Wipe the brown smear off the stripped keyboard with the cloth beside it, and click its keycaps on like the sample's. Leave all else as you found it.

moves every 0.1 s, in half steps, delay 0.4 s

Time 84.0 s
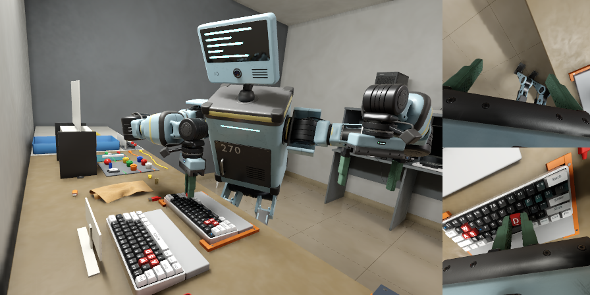C512 R483579422499600500452500588017e419533470 L596546387500600500400500508110e655517430

R517520481
hold
R498500500500500500500
R500500500
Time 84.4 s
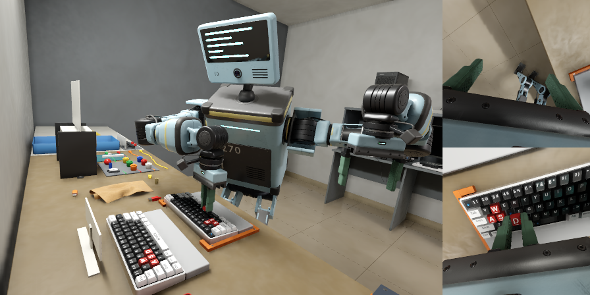C512 R497583408499600500439500579017e436533458 L597546387500600500400500508110e655517430

hold
hold
R498506500
R498512502500502500500
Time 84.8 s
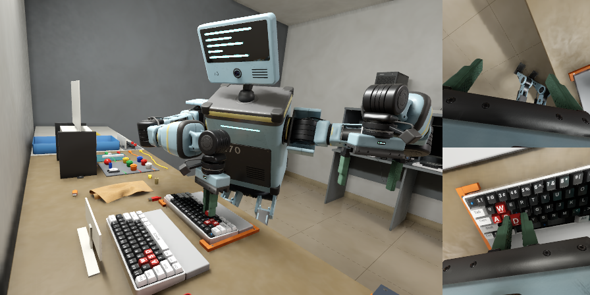C512 R498585407500600499438500579017e439534457 L596546387500600500400500508110e655517430

R500514502
R500510500500500500510
R500506500500500500505
R500502500
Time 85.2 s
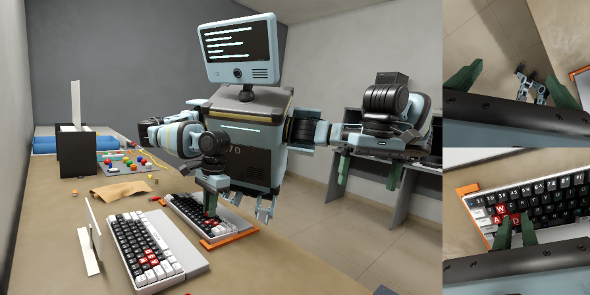C512 R498585407500600500438500579017e439534457 L596546387500600500400500508110e655517430

hold
hold
R500496500
R500490500
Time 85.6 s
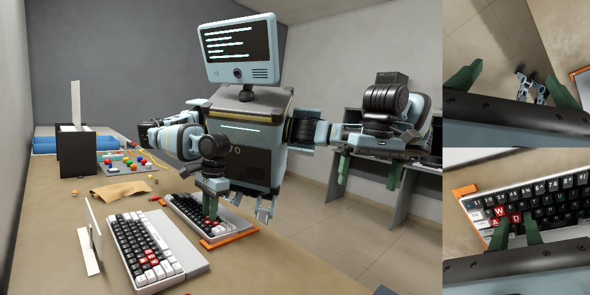C512 R498587407500600499439500579022e439535457 L596546387500600500400500508110e655517430

hold
hold
hold
R500500500500500500478
hold
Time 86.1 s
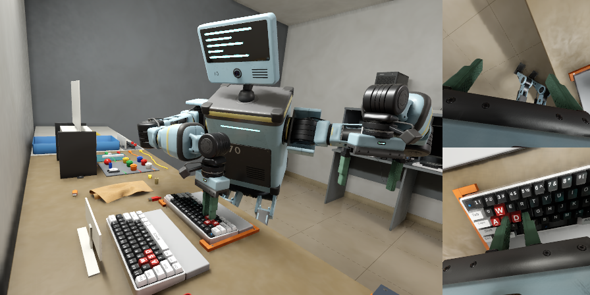C512 R498586407500600500439500579022e439535457 L596546387500600500400500508110e655517430

hold
hold
R500502500
R500506500
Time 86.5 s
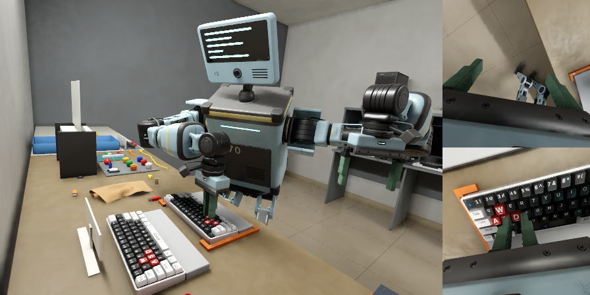C512 R498586407500600500439500579009e439535457 L596546387500600500400500508110e655517430

R500512500
R500518500
R500524500
R500532500502500500500
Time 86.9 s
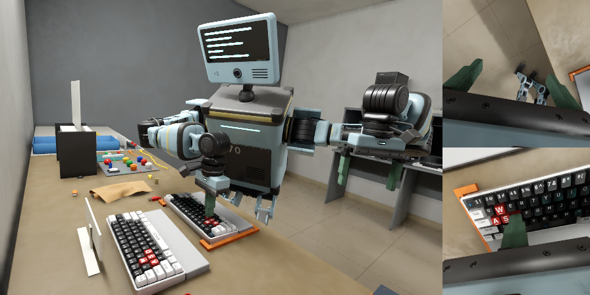C512 R498586407500600500439500579000e439535457 L596546387500600500400500508110e655517430

R500534500
R500534500
hold
hold
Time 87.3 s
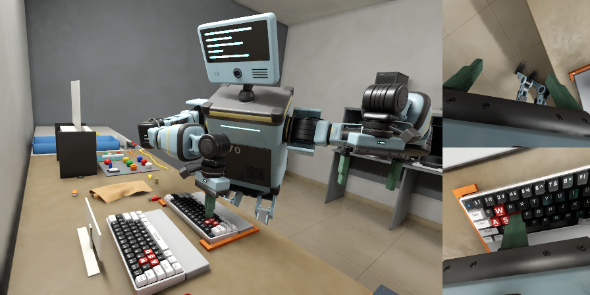C512 R498587407500600499439501579000e439536457 L596546387500600500400500508110e655517430

R498506500
R493480507502502500500
R472460529500508500500
R450452553500514500510
R432472568500516500507
R425490573500518500507
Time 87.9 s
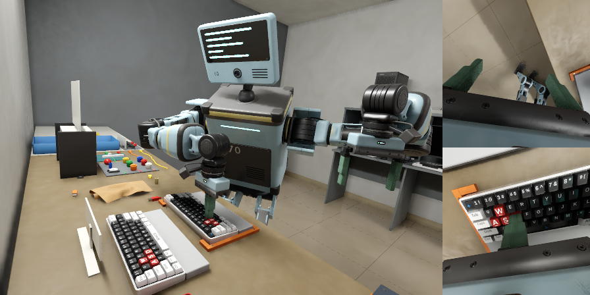C512 R498587407500600500439500579000e439535457 L597546387500600500400500508110e655517430

R423498576500518500500
R426500577502518500506
R426502577502518500500e428496579
R426500577502516500500
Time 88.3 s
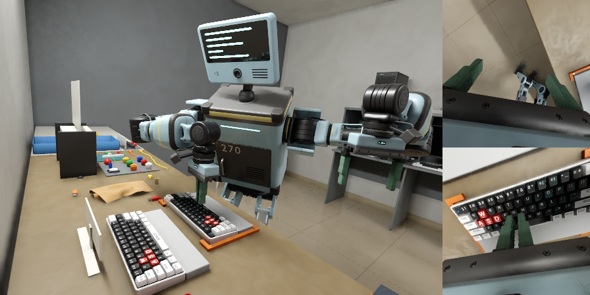C512 R488579417500600499446500584004e427533463 L596546387500600500400500508110e655517430

R423500576500516502500
R423502576500516502505
R425502575502516500500
R426500577502518500503
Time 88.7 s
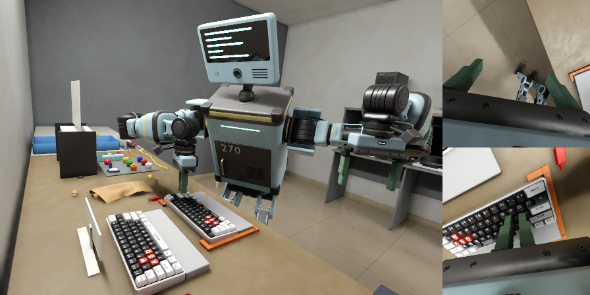C512 R472579433500600499458501591011e410533479 L596546387500600500400500508110e655517430

R426500577502518500500
R428500577502516502503
R427500575500516502500
R426500577500516500503
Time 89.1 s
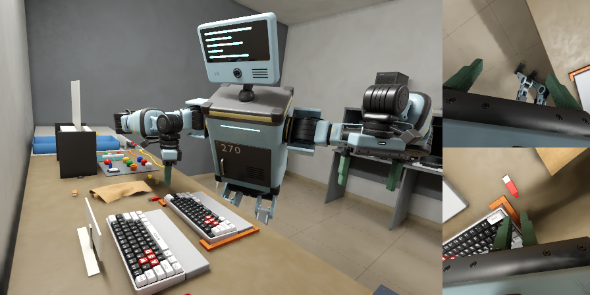C512 R455579450500600499470501595016e397532501 L596546387500600500400500508110e655517430

R428502579502516500500
R428500579500516500500
R430500577500516502500
R428500579502518502500
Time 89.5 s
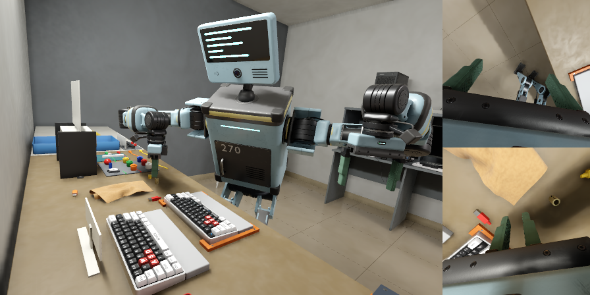C512 R441579465500600500481500598022e391530528 L596546387500600500400500508110e655517430

R430500579502518500500e544472608
R430500580500516500500e553476601
R430500580500516500500e556480592
R430498580500516500500
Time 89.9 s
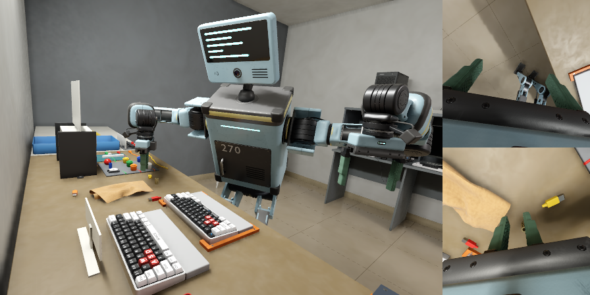C512 R422579484500600500495500600025e394524557 L596546387500600500400500508110e655517430

R432500580500516502500
R435500582500516502500
R433500582500518500500e548492545
R433500582502518500500e540496536
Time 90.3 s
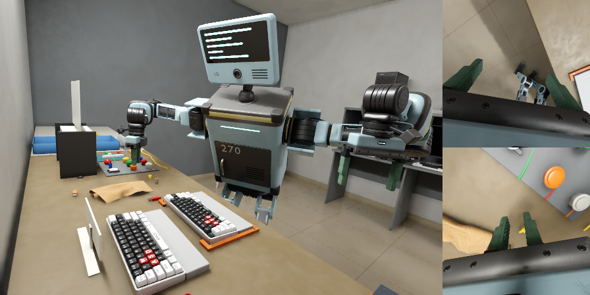C512 R407579502500600500508500600025e405518579 L596546387500600500400500508110e655517430

R433500582502516500500e538492532
R433500582500516500500e530494523
R433500582500516502500e526500520
R435498582500516502500
